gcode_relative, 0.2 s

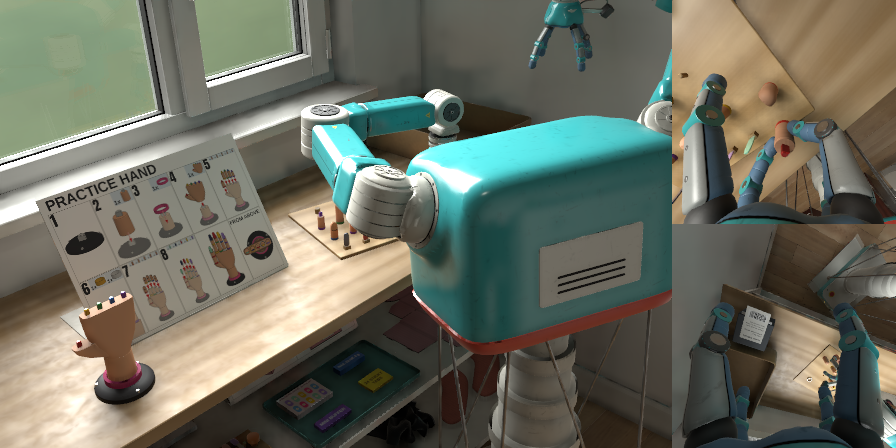R 438 -324 328, 0 0 -100, 0 100 0, 126, tips 0 -73 123, 72 0 123, 0 72 123, -72 0 123. L 429 -26 56, 0 0 -100, 26 -97 0, 14, tips 0 14 122, 79 0 120, 0 -14 122, -81 0 119. Base. Camera -935 692 797, 84 -28 -46, -35 -93 -7

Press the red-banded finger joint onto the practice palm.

T2 G91 G1 X-1.0 Y2.6 Z6.2 A-0.3 B-0.3 C1.7 S0.0
T2 M100 (index) -1.5 0.0 0.5
T2 M100 (ring) 1.5 0.0 0.8
